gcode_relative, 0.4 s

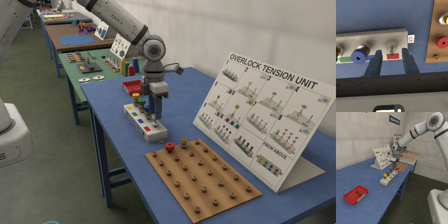R 536 -296 89, -1 1 -100, -18 -98 -1, 38. Camera 79 -982 497, 54 72 -44, 80 -60 -1

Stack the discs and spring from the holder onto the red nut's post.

G91 G1 X8.5 Y-50.2 Z6.2
